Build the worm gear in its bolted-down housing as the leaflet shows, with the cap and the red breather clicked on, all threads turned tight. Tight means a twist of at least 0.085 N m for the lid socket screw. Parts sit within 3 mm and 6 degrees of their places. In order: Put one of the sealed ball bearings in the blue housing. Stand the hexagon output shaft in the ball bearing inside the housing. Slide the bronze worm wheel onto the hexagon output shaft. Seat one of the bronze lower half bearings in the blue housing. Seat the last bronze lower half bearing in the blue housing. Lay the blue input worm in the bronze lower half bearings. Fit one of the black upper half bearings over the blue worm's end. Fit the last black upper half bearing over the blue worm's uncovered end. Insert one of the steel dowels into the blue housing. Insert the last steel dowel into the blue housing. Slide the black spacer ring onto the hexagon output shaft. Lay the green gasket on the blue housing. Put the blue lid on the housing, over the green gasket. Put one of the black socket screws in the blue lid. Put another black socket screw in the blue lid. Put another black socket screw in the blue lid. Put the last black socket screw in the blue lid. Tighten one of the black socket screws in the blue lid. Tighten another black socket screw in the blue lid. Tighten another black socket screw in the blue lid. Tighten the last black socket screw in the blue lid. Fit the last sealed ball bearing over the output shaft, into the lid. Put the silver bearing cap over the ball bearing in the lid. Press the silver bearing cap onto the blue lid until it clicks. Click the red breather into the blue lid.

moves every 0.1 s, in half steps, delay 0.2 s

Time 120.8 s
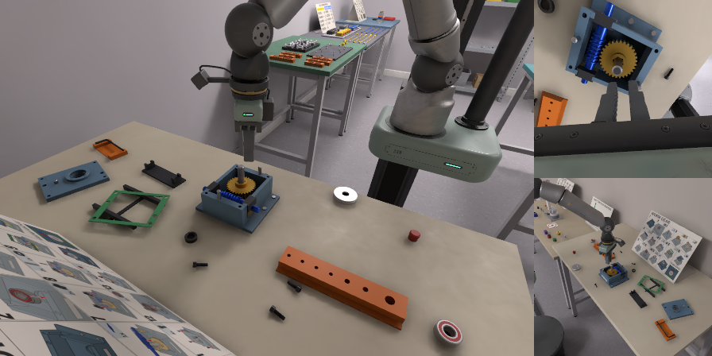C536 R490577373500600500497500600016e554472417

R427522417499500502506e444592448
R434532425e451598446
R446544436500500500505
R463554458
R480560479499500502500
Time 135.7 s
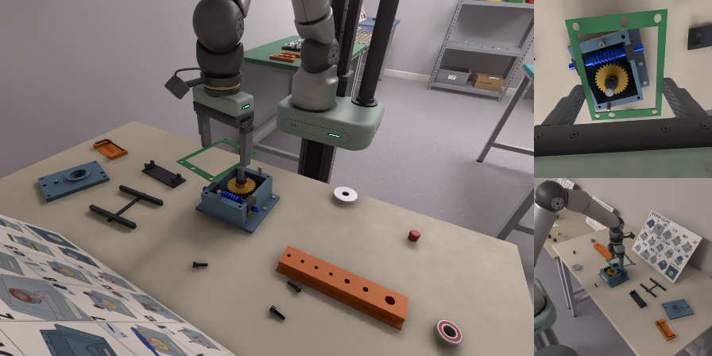C536 R484574374499600500416499554099e506463444

R508552501e478518482
R504538499500498500500
R500522500
R498514499
R500506500
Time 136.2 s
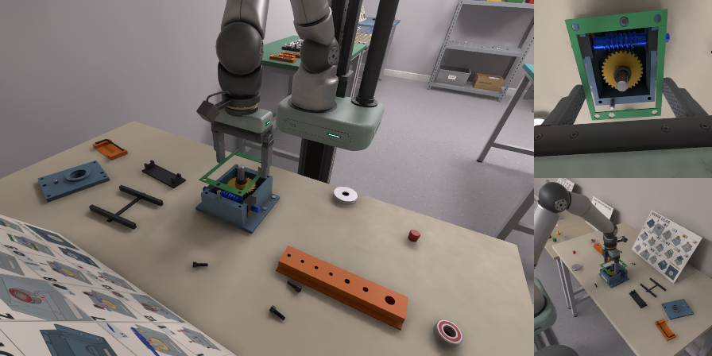C536 R488584375500600500412500547099e503466441

hold
hold
hold
R500506500
R500514500498502499500
R500520500
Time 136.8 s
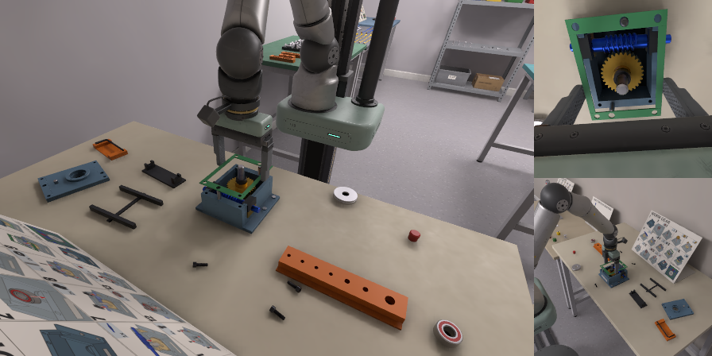C536 R488586375500600500412500547099e502467440

R500522500
R500522500
R500516500
R500508500
hold
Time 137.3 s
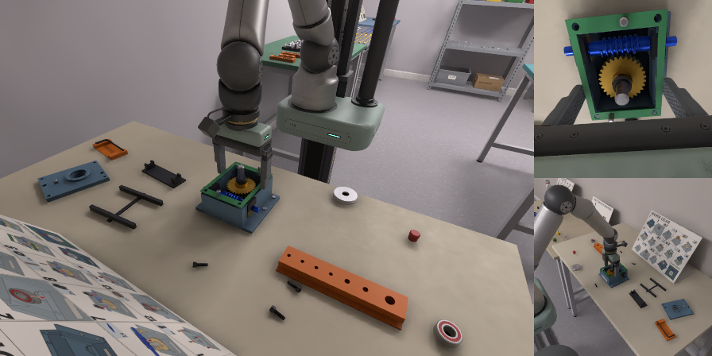C536 R488591375500600499412500548099e501468438

hold
hold
R500500500500500500510
R500500500500500500507
hold
hold
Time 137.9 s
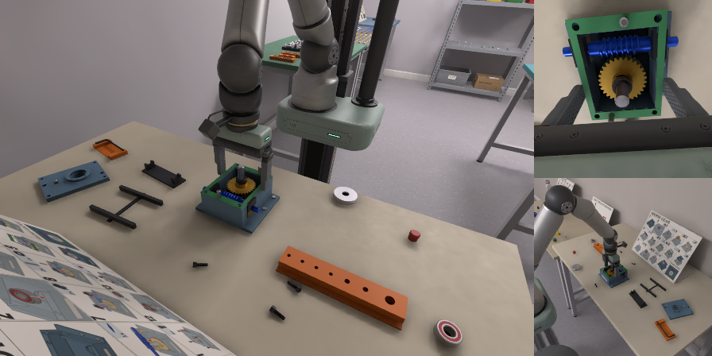C536 R488592375500600499412500548109e501469437

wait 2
R500488500
R497470501
R489446501
R476432503500502500500
R441446508500506500500
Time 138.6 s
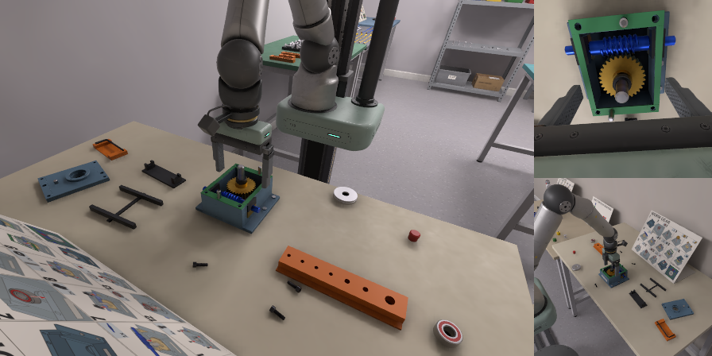C536 R488587375500600499412500548106e503466441

R406472511500510500500
R384496513500512500500
R379508515500512500500
R379514515500510500500e439536501
R379516515500510500500e437540500
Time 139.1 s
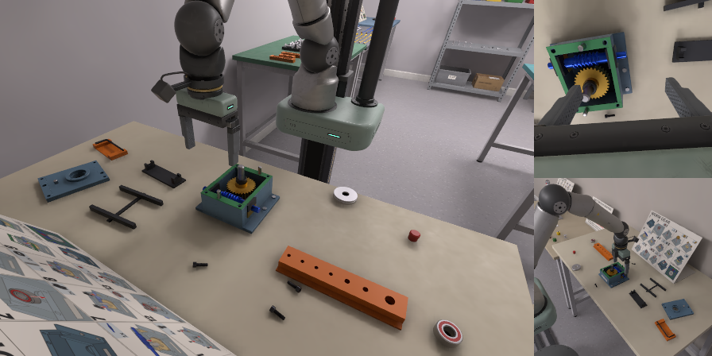C536 R465578377500600499416500554106e495468445

R381514516500512500500e442542498
R381514516501512503500e442546496
R380514514499512502500
R380514514500512500500
R381514516500512500500
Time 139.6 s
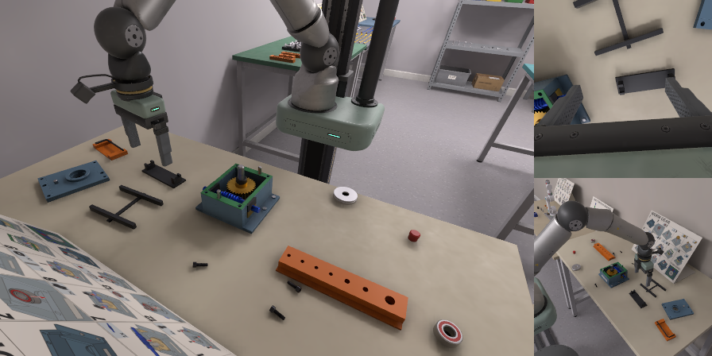C536 R432582382500600500422500563106e478481445

R382514514499512502503
R379514515499512502500
R382516514499512502500
R397522513499510502500
R420528508500506500500
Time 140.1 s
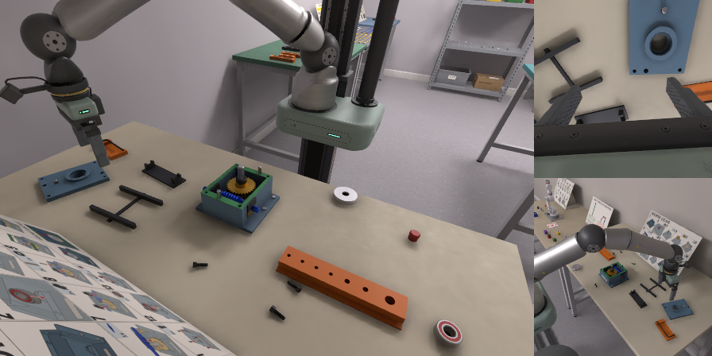C536 R401585385501600500430501571109e465498442

R454530504500504500500
R483530501
R496520499
R499514497
hold
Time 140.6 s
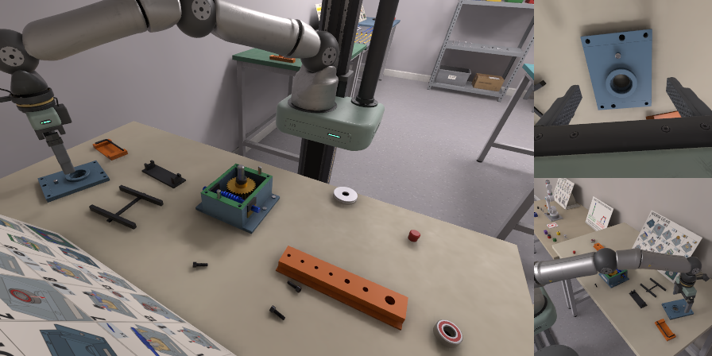C536 R383593388501600500434501575109e457520438

R502502501
hold
R500500500
hold
hold
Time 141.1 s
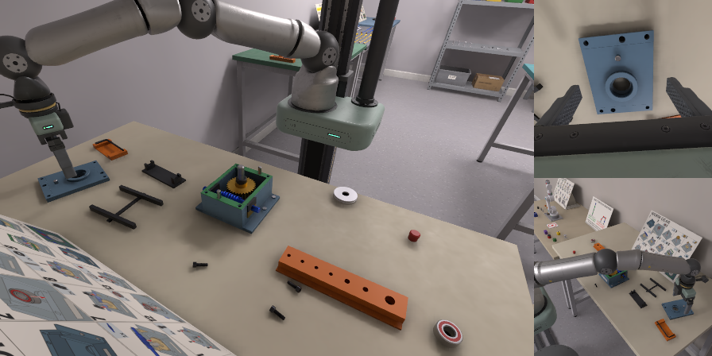C536 R383594388500600500434501575109e457520438

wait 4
R501500498
hold
hold
hold
R504510501
R506520502
R506528502500498500500
R506534500
R503532499
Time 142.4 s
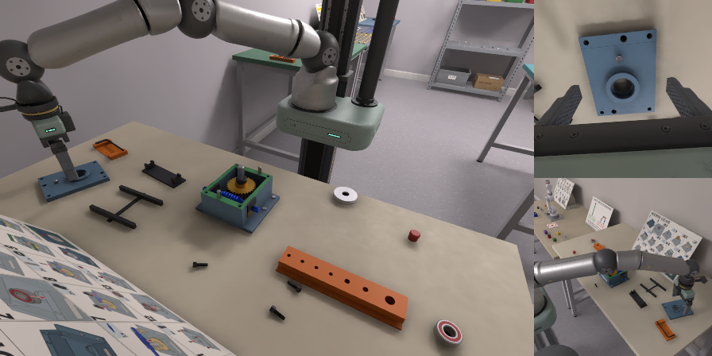C536 R384596388500600500434501575109e457520438

R500526500
R500520500
R500516500
hold
R500502500
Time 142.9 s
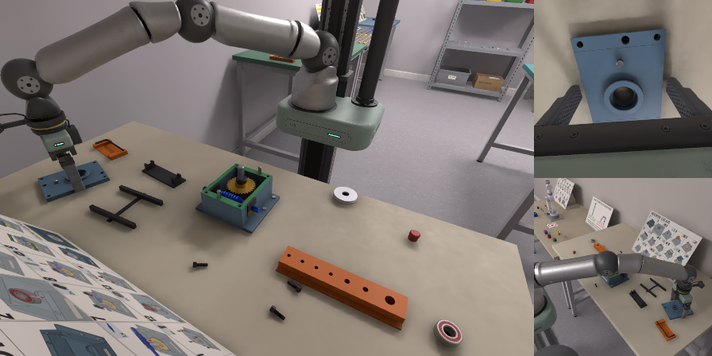C536 R385605388501600500433501574109e456523438

R500500500499500502460
R500500500500500500460
R500500500500500500460
R500500500500500500490
R500500500500500500490
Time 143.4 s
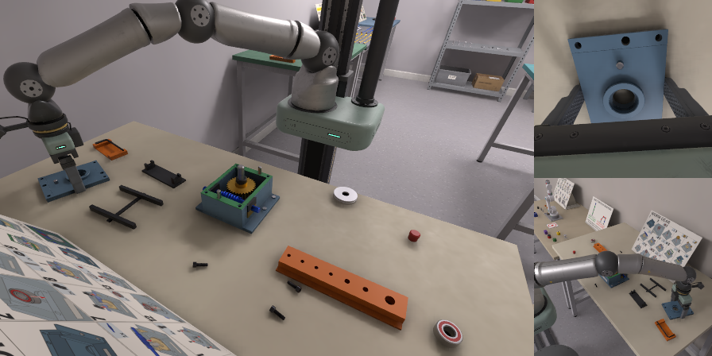C536 R385605388500600500433500574099e456523438

R500500500500500500490
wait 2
R500486500
R504472499
R527454496500496500500
R554444490500494500500
R583448485500492500500e534402517
